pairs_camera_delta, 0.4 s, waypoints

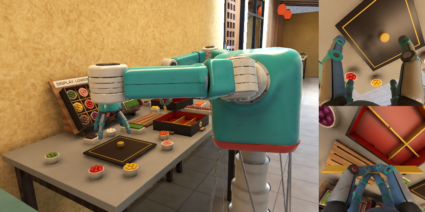R 28 -11 1289, -11 96 24, -65 12 -75, 4, tips 0 -8 122, 8 0 122, 0 9 122, -9 0 122. L -181 90 892, 4 97 24, 37 -24 90, 126, tips 0 73 123, 73 0 123, 0 -73 123, -73 0 123. Base. Camera 1188, -4 -97 -24

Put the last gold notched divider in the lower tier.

R: position x=+59 y=+7 z=-36 rotation rx=-0.4 ry=-25.1 rz=-9.9 grip=-4 thumb thumb_x=+0 thumb_y=+8 thumb_z=-5 index index_x=-12 index_y=+0 index_z=-7 middle middle_x=+0 middle_y=-11 middle_z=-6 ring ring_x=+12 ring_y=+0 ring_z=-7 | L: position x=+0 y=+0 z=+0
